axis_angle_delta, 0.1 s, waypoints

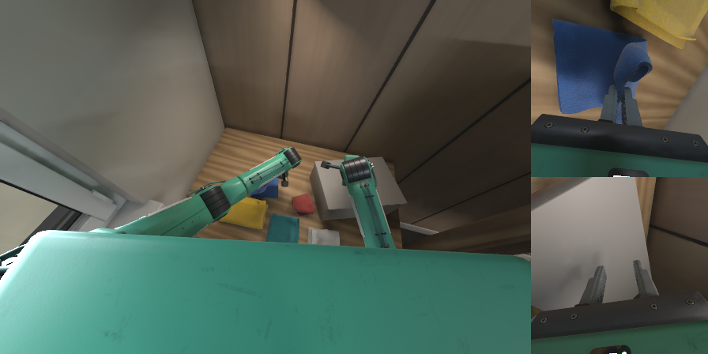R 552 -318 1019, 52 -29 -80, 83 -2 55, 40. L 589 27 870, 1 51 -86, -1 86 51, 8. Base. Head 3 58. Camera 124 2 1637, 53 3 -85, 5 -100 0

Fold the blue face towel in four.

right position: 0.0 0.0 0.1; rotation: 0.39 0.68 0.62 0.3
left position: -0.1 -1.2 -1.4; rotation: 1.00 -0.03 -0.01 3.3; gripper: 0.6
head: -0.2 0.0
